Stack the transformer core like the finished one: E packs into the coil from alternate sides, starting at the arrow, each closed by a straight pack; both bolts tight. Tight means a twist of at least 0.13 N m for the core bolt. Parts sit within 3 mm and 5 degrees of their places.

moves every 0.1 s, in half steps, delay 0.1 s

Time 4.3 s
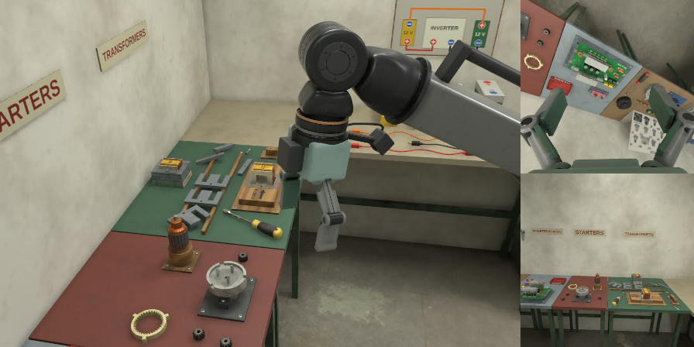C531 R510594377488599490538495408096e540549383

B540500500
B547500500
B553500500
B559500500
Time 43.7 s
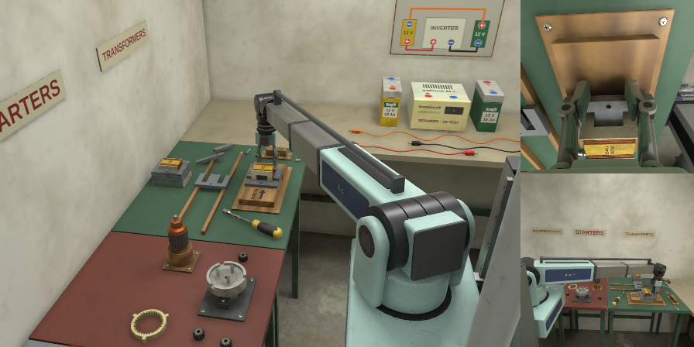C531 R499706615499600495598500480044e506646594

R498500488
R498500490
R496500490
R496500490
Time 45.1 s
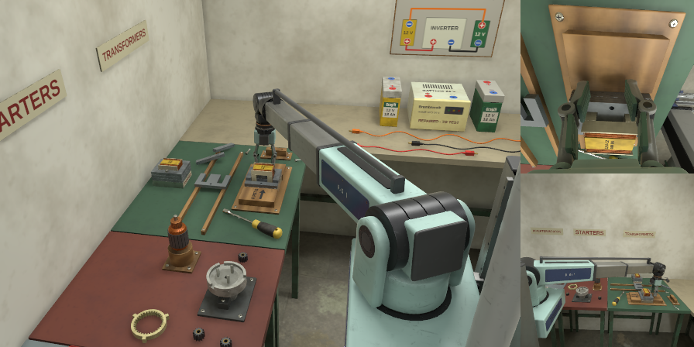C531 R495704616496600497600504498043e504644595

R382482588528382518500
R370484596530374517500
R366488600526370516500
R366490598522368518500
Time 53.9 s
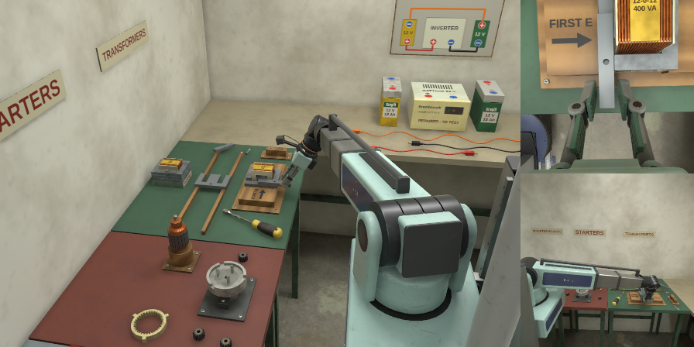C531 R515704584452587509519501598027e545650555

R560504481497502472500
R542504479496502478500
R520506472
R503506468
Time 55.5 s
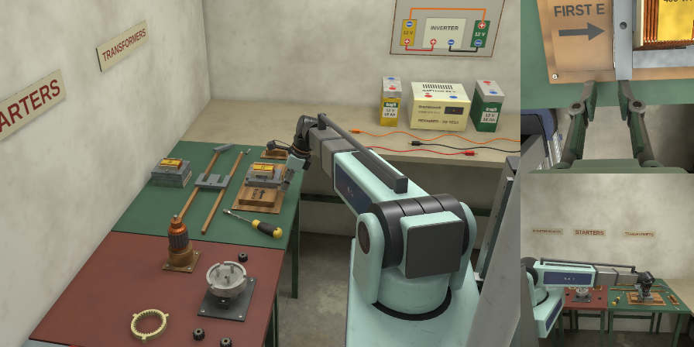C531 R512706579467594507520500598027e535648551

hold
R492500502
hold
hold
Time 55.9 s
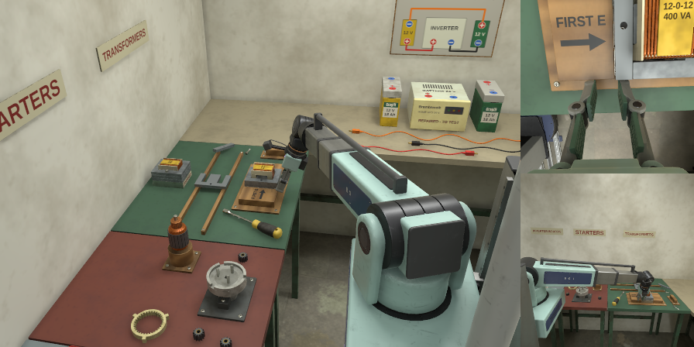C531 R510706580467594507520500598027e534648552

hold
R506490498500502500500
R512478498500508498517
R508454498500520494500
R498430502498534492500
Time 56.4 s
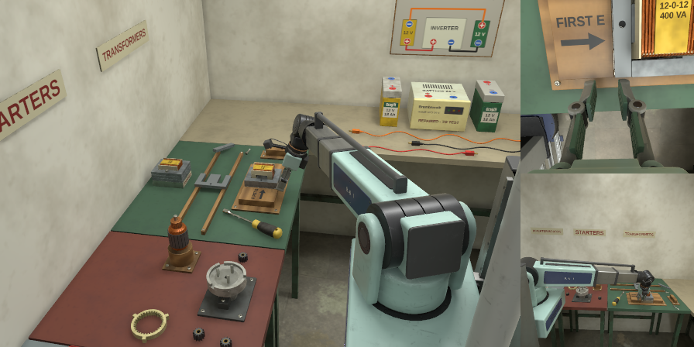C531 R511704580467594507522500598033e534647551

R472406509500552488500
R444392517502568486500
R408402524504578486500
R379424532504586492500
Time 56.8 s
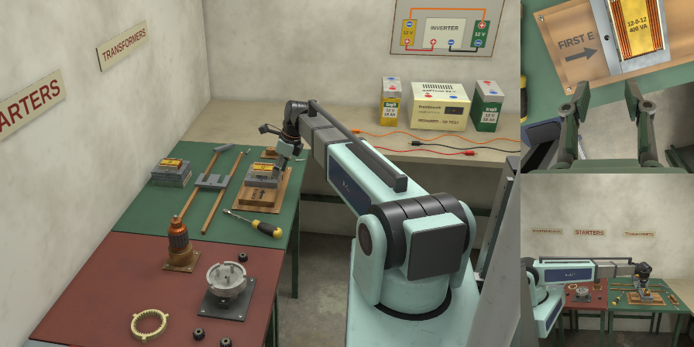C531 R507690581476596515547498588044e529636549

R357458539502586500500
R347488541500586506500
R343514543498584510500
R343536541498584510500
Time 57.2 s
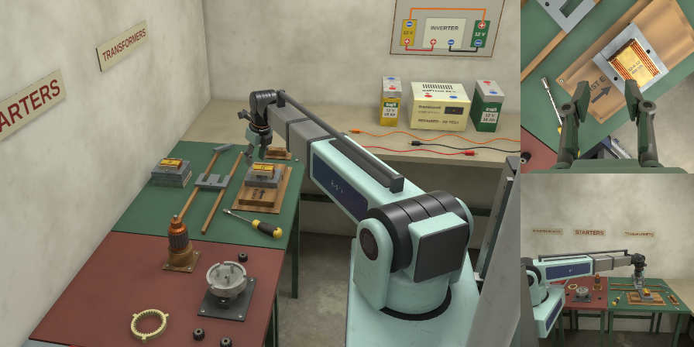C531 R483684587487596525584497555044e500628550

R347552541500586508500
R353564539502586506500
R367570538504582502500
R387574534508576500500
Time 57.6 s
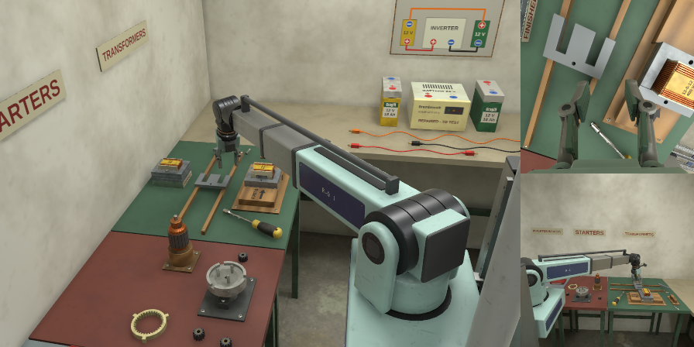C531 R463691593495596528598500519044e482633554

R417566529510564498500
R446554521510552500500
R472536511
R488518506504518502500
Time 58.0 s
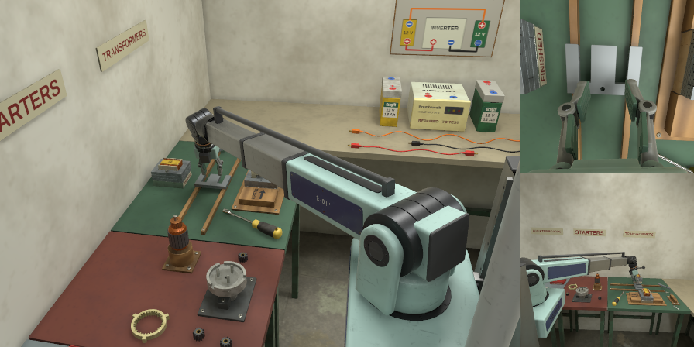C531 R450701597505594533599499485044e462643558

hold
hold
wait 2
R500514506
R502528510
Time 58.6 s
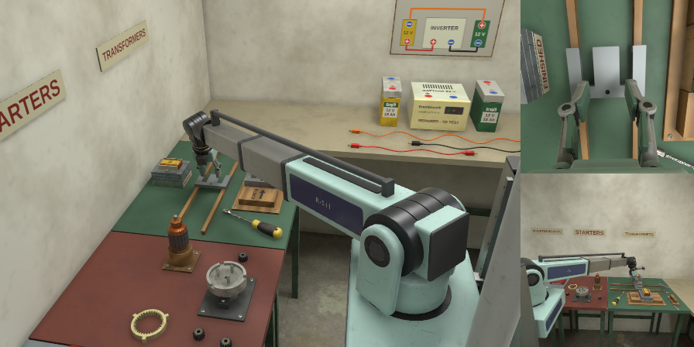C531 R449702598506594533598500480044e460646558

R502540514
R502544516
R502538514
R502534512
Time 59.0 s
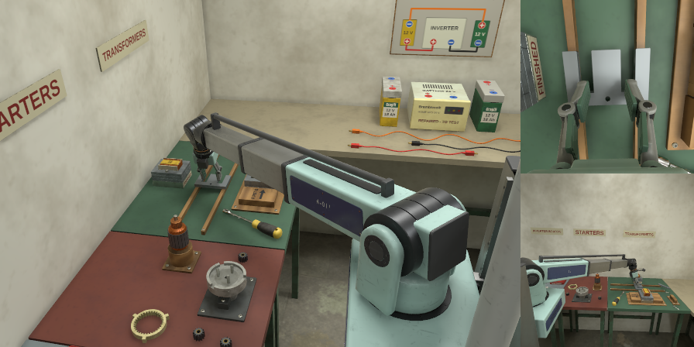C531 R450708600506594533598500480044e460651560

R502522508
hold
hold
hold
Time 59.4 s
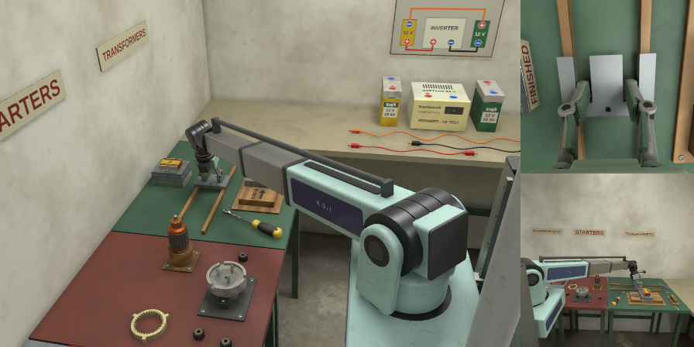C531 R450711601506594533598500480044e460654561

R500500500500500500460
R500500500500500500460
R500500500500500500460
R500500500500500500460
R500500500500500500490
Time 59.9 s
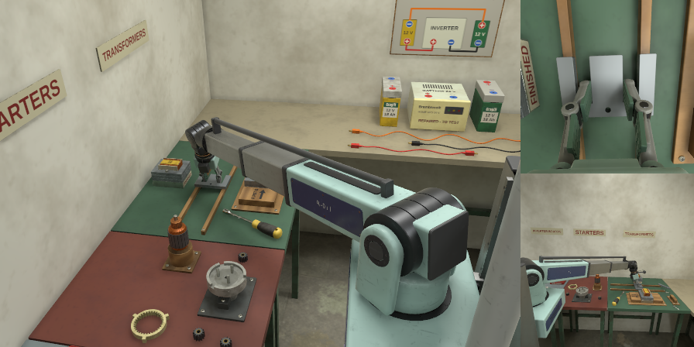C531 R450712601506594533598500480038e460654561

R500500500500500500490
R500492500500500500490
R500474500
R500460500
R500450500
R500454498
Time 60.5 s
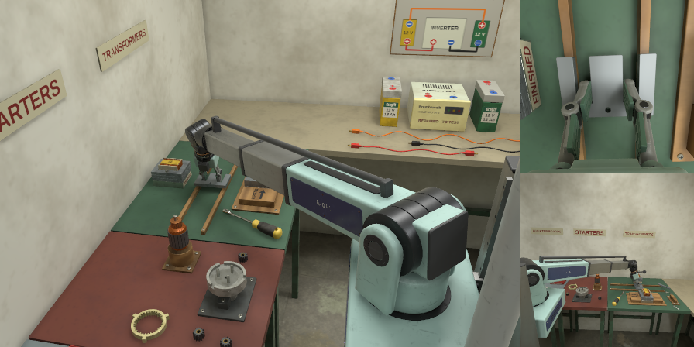C531 R450710601506594533598500480038e460652562

hold
hold
hold
hold
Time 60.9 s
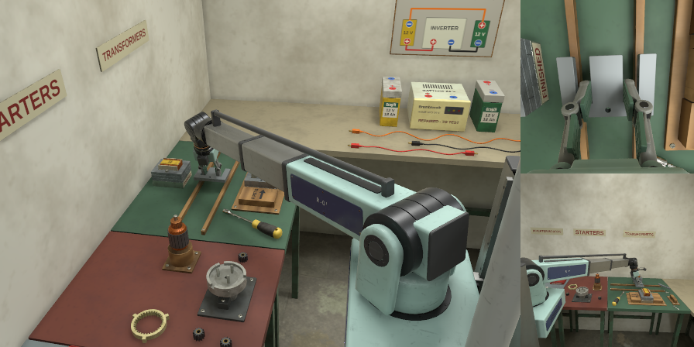C531 R450704601506594533598500480038e460647561

hold
R506474494
R514454488500500502500
R535430471500500504500
R559420451500498508500
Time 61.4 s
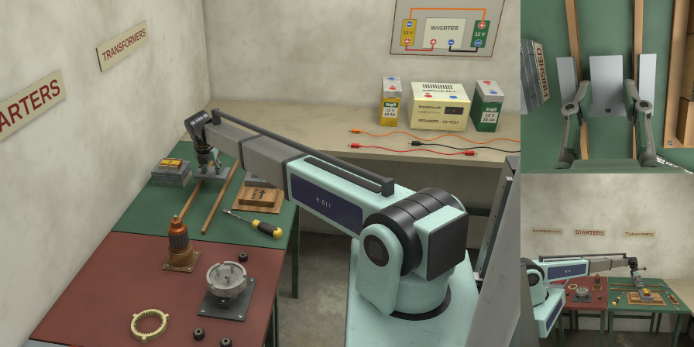C531 R451701600506594533598501480038e462643560

R583420431498498510500
R603428418498498510500
R618446412
R626464412500500502500
